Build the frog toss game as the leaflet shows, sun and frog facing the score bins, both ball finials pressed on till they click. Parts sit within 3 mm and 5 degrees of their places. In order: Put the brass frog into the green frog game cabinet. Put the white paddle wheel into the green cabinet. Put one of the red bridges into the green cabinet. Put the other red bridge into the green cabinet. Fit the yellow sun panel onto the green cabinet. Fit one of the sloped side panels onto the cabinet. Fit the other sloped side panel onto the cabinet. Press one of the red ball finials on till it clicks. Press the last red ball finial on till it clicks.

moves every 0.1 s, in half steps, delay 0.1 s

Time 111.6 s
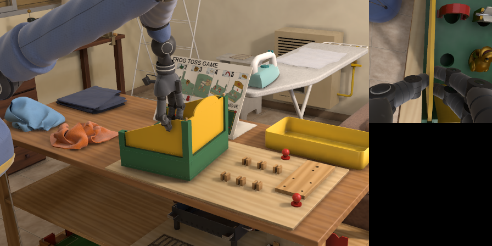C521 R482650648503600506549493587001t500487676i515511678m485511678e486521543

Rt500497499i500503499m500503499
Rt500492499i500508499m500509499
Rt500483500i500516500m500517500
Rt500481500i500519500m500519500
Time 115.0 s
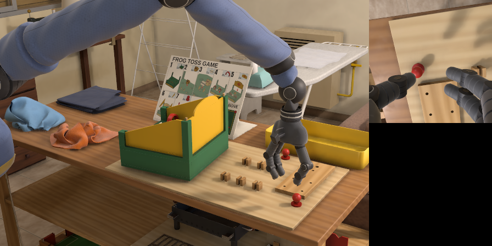C521 R571676599498600500433499574047t500465676i515534678m485534678e491527550

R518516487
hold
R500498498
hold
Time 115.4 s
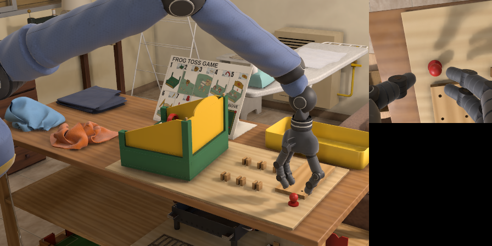C521 R577681596499600500432499573047t500464676i515534678m485534678e494531551

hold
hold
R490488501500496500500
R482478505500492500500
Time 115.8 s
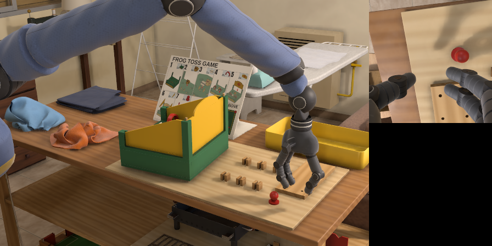C521 R577681596499600499432500573047t500464676i515534678m485534678e494531551

R477478505500476500500
R475488506500458500500
R473496506502448500500
R473500506502448500500
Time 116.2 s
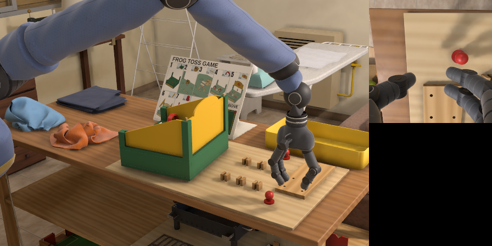C521 R573678597499600499420500560047t500464676i515534678m485534678e492526552

R475500506500448500500
R473502506500448500500e502486528
R473502506502448500500
R472502504500452502500
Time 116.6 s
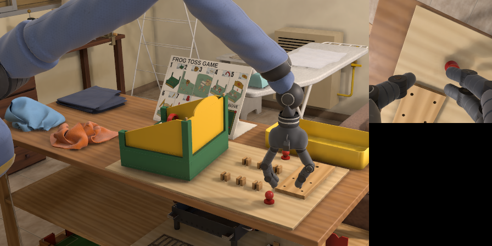C521 R568679599499600499403500526047t500464676i515534678m485534678e490521556

R473504506500470502500
R473506506
R482502503
R492498499
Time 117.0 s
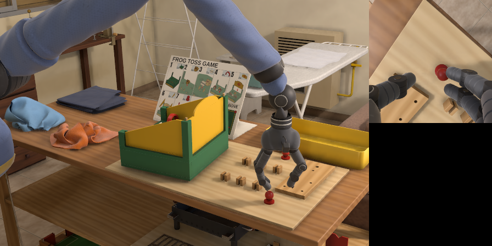C521 R562681600499600499400499503047t500464676i515534678m485534678e489518558

hold
hold
R490496501500492500500
R484496502500482500500
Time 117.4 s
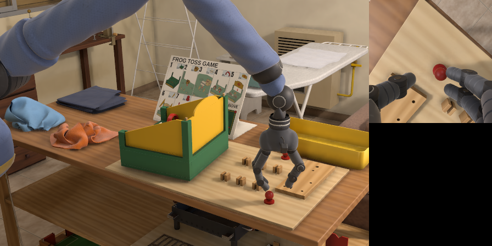C521 R562681600498600500400499503047t500464676i515534678m485534678e489518558

R484496502502470498500
R486496502502462498500
R484496502500470500500
R484498502500486500500
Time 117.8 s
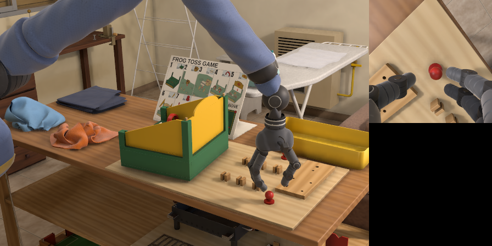C521 R559681601499600500402499481047t500464676i515534678m485534678e488515560

R488496502
R494496499
hold
hold
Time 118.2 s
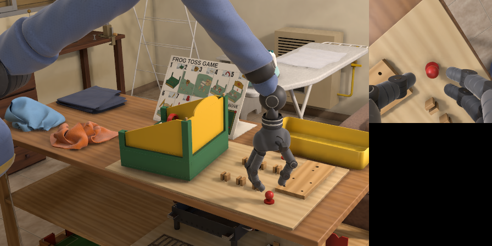C521 R557681601499600500402499478047t500464676i515534678m485534678e488514560

R498512500t500503500i500496500m500496500
R496528499500498500500t500504500
R496542499i500496500m500496500
R496542499500500500500i500499500m500499500
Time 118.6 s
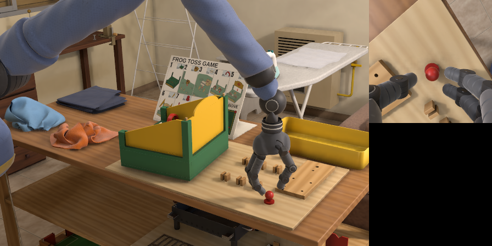C521 R557685601499600500403499477041t500468676i515531678m485531678e489516561

R498534498t500508498i500494499m500494499
R498522498t500501500i500499500m500499500
R496510499t500506499i500494499m500494499
Rt500497502i500501501m500501501
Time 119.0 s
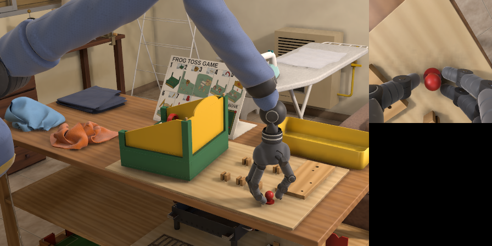C521 R557692601499600500403499477034t500472675i515528677m485528677e492522561

Rt500497501m500502501
hold
Rt500504500i500496500m500496500
Ri500495500m500495500
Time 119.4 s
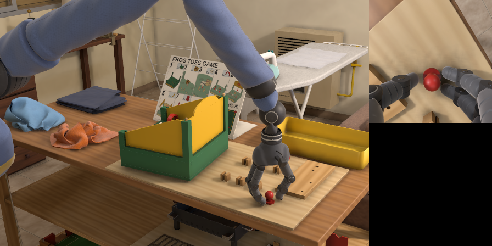C521 R557692601499600500403499477036t500470676i515528678m485528678e492522561

Ri500495500m500495500
Rt500504500i500495500m500495500
Rt500504500i500495500m500495500
Rt500504500i500495500m500495500
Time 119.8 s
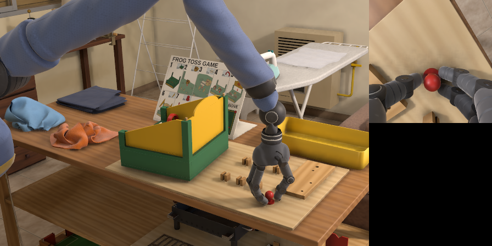C521 R557693601499600500403499477023t500476676i515522678m485522678e492522561

Rt500504500i500495500m500495500
Rt500504500i500495500m500495500
Rt500504500i500495500m500495500
Rt500504500i500495500m500495500
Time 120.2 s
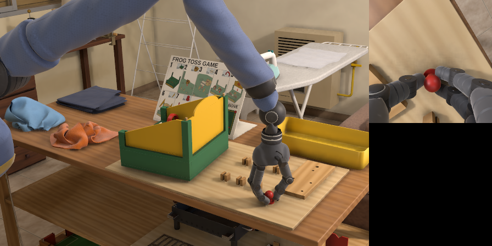C521 R557693601499600500403499477013t500481676i515516678m485516678e492522561

Rt500505498i500496498m500496498
Rt500515493i500488494m500488494
Rt500524488i500480491m500481491
Rt500526487i500478490m500478490
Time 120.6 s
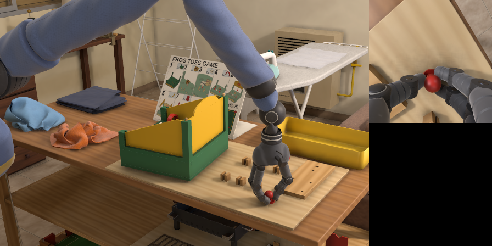C521 R557692601499600500403499477010t500483676i515515678m485515678e492522561

hold
hold
R498484500i500477489
R496468503
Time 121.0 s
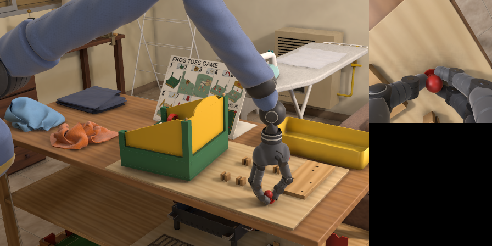C521 R557692601499600500403499477008t500485675i515516679m485516679e492522561

R494448517500498500500
R489434534500494500500
R484424555498488502500
R478420572499482504500
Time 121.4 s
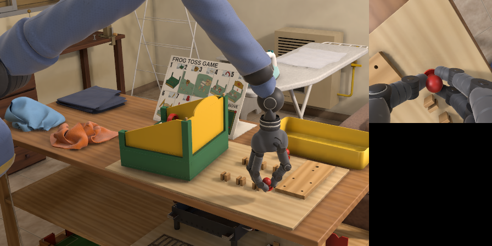C521 R556681606499600500403499475008t500485675i515516679m485516679e489516561

R474420589499476506500e490464556
R472422597499472506500
R472426599499472506500
R470430601499472506500
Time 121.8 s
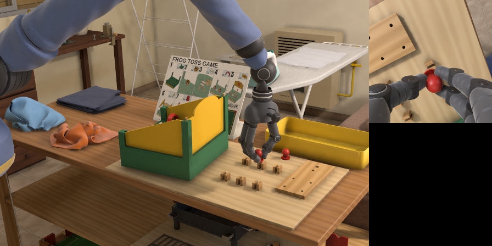C521 R551666625496600498409495458008t500485675i515516679m485516679e485506571

R471432603499472506500
R471434603497472505500
R469436606497470505500
R467438608499470504500
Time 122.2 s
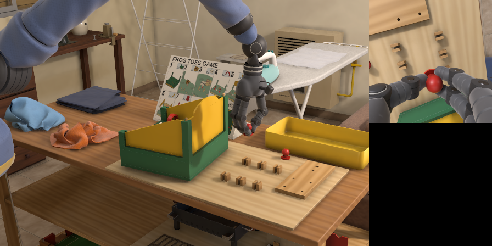C521 R545652647493600494420491441008t500485675i515516679m485516679e482499586

R467442608499472506500
R469444608499472504500e497502573
R469446610497472505500e509518561
R469450608497472505500e513528561
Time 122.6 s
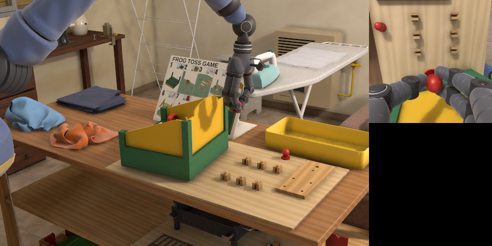C521 R539641670492599491435488425008t500485675i515516679m485516679e477494603

R467456608497474505500e510528571
R467460604498478502500e510532571
R471470591498484502500e511532565
R476484572e507528560
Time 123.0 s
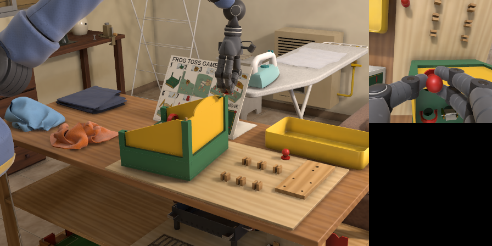C521 R533632692491599487449484415008t500485674i515516679m485516679e478498616

R483498549500496500500
R488508528
R494506511
hold
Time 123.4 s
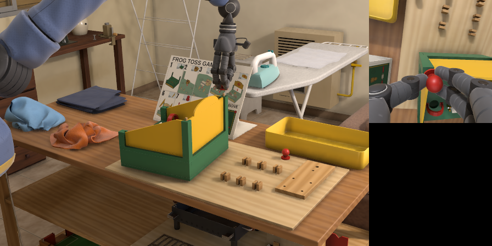C521 R530633702491599486452483414008t500485674i515516679m485516679e478500625

hold
R496496499
hold
hold
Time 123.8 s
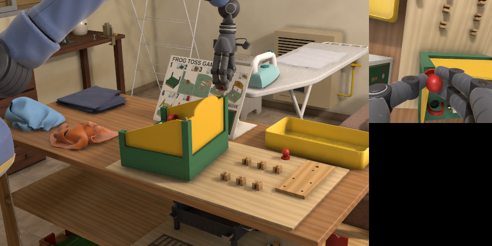C521 R530633702491599486452484414008t500485674i515516679m485516679e478501625

hold
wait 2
R495498497
R496502499500500502500
R498506498
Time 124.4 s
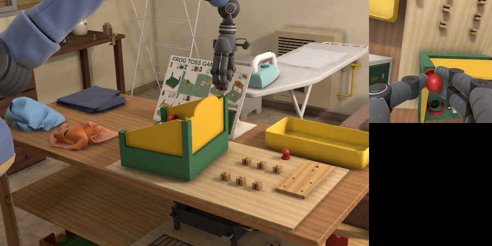C521 R530633702491599486452484414008t500485674i515516679m485516679e478501625

R498508498498500502500
R498508498
R496508499
R498506498500500500500
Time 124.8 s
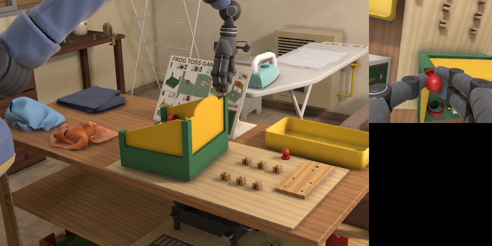C521 R530636702490598485452482414008t500485674i515516679m485516679e479502626

R498506498
R498506498
R496508499
R496508499
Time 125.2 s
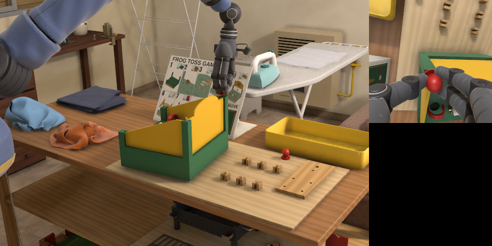C521 R530638702490598485452482414008t500485674i515516679m485516679e480503627

R496506499
R498506498
R496508499
R498512498
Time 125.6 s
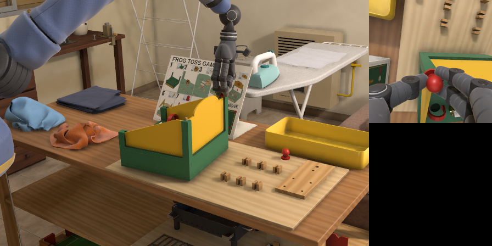C521 R530639702490598485452482414008t500486674i515516679m485516679e480504627

R498516498
R497520496
R498498498
hold
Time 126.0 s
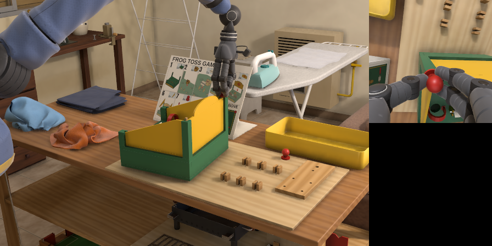C521 R530639702490598485452482414008t500486674i515516679m485516679e481505628

hold
hold
hold
hold
R495494497
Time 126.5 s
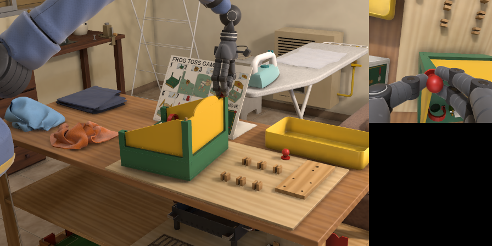C521 R530639702489598485452482414008t500486674i515516679m485516679e480504628

R495492497
hold
hold
R496494499
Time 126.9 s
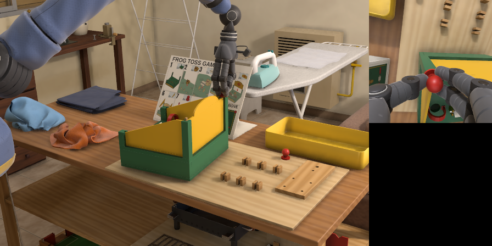C521 R530639702490598485452482414008t500486674i515516679m485516679e480504627

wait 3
Rt500520490i500479490m500479490
R495492497t500507496i500492495m500492495
Rt500488501i500509499m500510499
Rt500479503i500518500m500518500
Rt500478503i500520501m500520501
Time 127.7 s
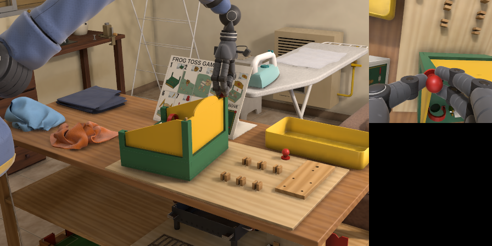C521 R530639702490598485452482414011t500483674i515517677m485517677e480504627

Rt500487501i500513500m500512500
Rt500496500i500504500m500504500
hold
R498496498t500501500
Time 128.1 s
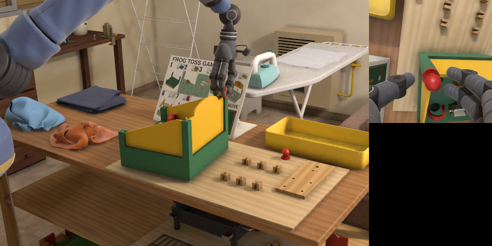C521 R530639702490598485452482414050t500463677i515535678m485535678e480504627

hold
hold
hold
R498490498
R498476498
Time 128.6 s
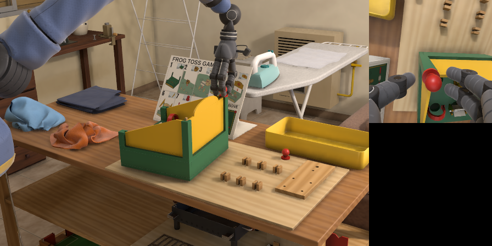C521 R530639702490598485452482414049t500464677i515535678m485535678e480504627

R503460495e504506499
R517446489500496500500e505506495
R538458482502492500500
R560502471504486497500
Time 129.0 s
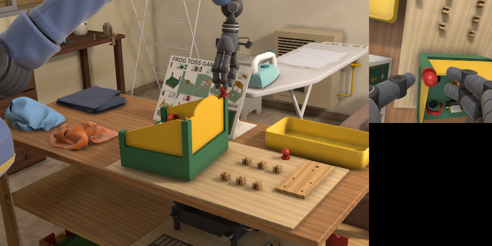C521 R533630701490598486454483413049t500464677i515535678m485535678e480503624

R578546464505480495500
R581574460507478495500
R579582462509476495500
R573588461509476495500
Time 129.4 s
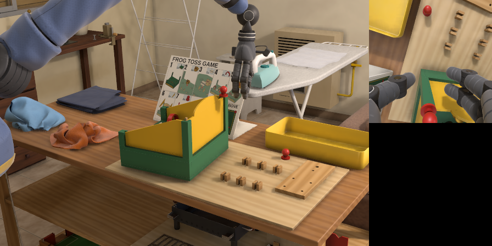C521 R549641694493599489466487407049t500464677i515535678m485535678e484507623

R571588463509476495500
R571588463509476495500
R572588465512476496500
R570586466512478496500
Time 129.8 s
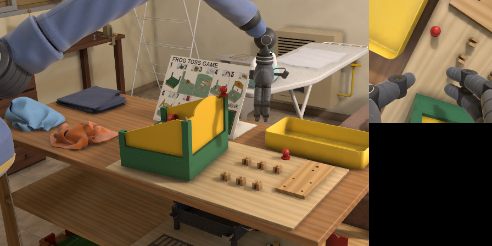C521 R565660687497600494483493402049t500464677i515535678m485535678e491519621

R566580466510480497500
R556564472508486497500
R547550475506492497500
R534532481504496497500
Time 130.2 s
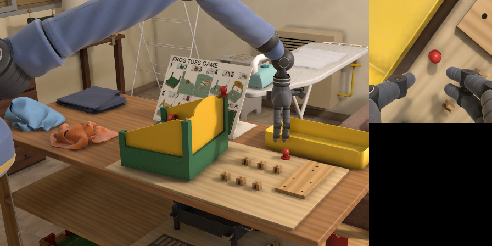C521 R578676681497600499495499400049t500464677i515535678m485535678e497531620

R522518487
R509506495
hold
hold
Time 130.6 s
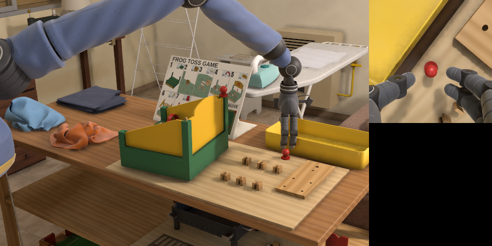C521 R583680679498600500496500400049t500464677i515535678m485535678e499536620

hold
R498512500500500498500t500505500i500495500m500495500
R498528500e512540510
R496542499t500501500i500499500m500499500
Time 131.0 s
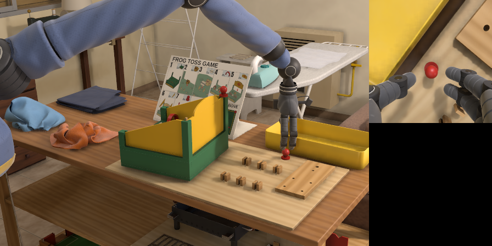C521 R583682679499600500496500400044t500466677i515532678m485532678e500537620

R498544498t500506499i500495499m500495499
R498536498t500501500i500499500m500499500
R498522498t500505499i500495499m500495499
R496506499t500499500i500500501m500500501
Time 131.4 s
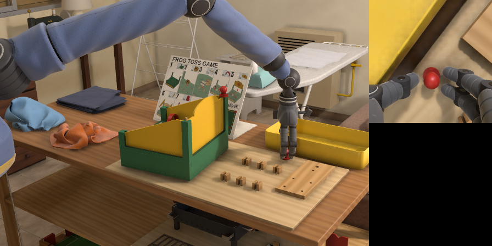C521 R583691679499600499496499400037t500470676i515529678m485529678e502543621

R496498499
Ri500501500m500501500
hold
Rt500503501i500495500m500495500
Rt500504500i500495500m500495500
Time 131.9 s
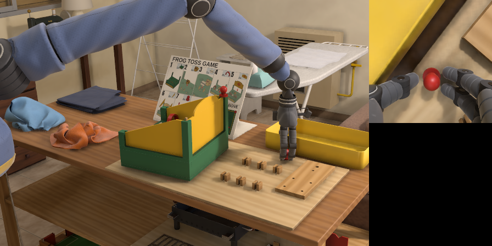C521 R583692679499600500496500400037t500470676i515529678m485529678e502544621

Rt500504500i500495500m500495500
Rt500505500i500495500m500495500
Ri500495500m500495500
Rt500505500i500495500m500495500
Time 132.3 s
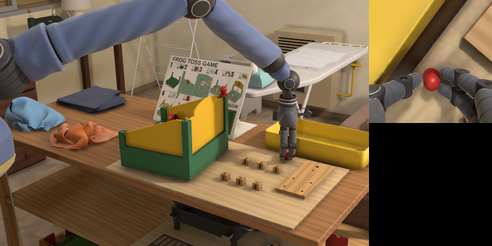C521 R583692679499600500496500400026t500474676i515523678m485523678e502544621

Rt500505500i500495500m500495500
Rt500505500i500495500m500495500
Rt500505500i500495500m500495500
Rt500499500i500499500m500494500
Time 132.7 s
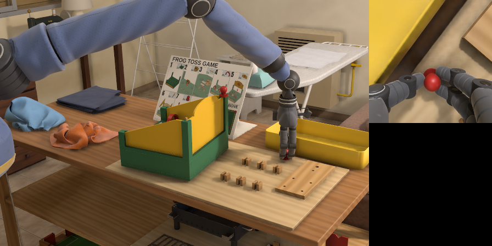C521 R583692679499600500496500400014t500480677i515517678m485517678e502544621

Rt500505498i500495498m500496498
Rt500516493i500487495m500489495
Rt500522490i500484493m500486493
Rt500519491
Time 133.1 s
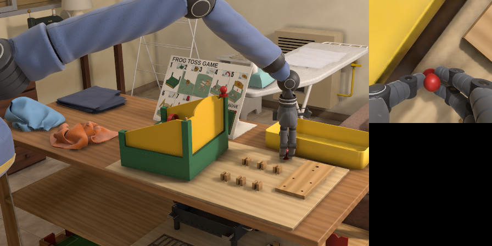C521 R583692679499600500496500400011t500482676i515516678m485515678e502544621

Rt500518492i500483492m500484493
Rt500517493i500482492
hold
hold
R496480499
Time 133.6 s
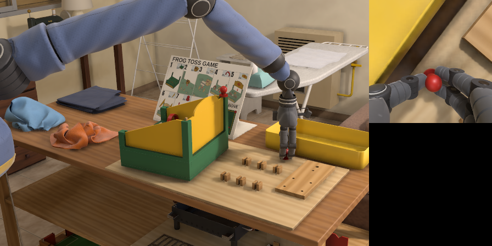C521 R583692679499600500496500400009t500484675i515516679m485515678e502544621

R493462497
R485438494
R472424488498502500500
R457416482498508500500t500519492i500480491m500482492
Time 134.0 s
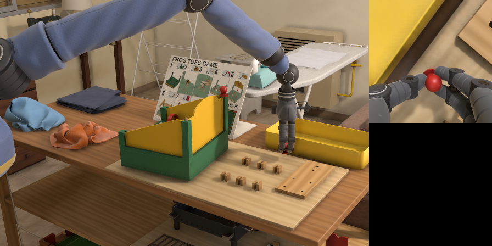C521 R581684678499600500496500400009t500484675i515516679m485515678e501539619

R444418476496512501500t500521490i500478490m500480490
R435422469494514501500t500524489i500476489m500478490e478438473
R427424468492514501500m500477489
R420426465492514501500i500475488
